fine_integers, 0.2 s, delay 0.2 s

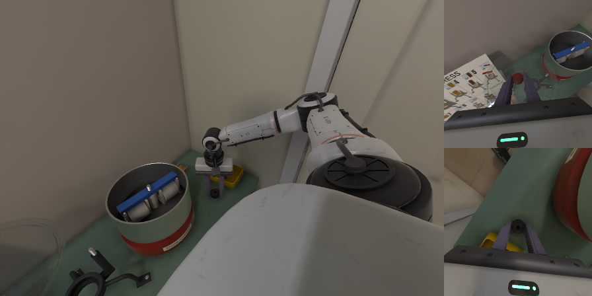R 388 -470 16, 0 0 -100, 87 49 0, 37. L 471 46 317, 54 -26 -80, -43 -90 0, 28. Base. Camera 115 -74 599, 42 -68 -60, -86 -52 0
38751,-46972,1630,15776,27140,11,3747,47069,4593,31712,27878,-6212,9214,2829,0,0,0

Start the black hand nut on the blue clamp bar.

38753,-46972,5873,15769,27142,13,80,47061,4615,31750,27874,-6212,9223,0,0,0,-2
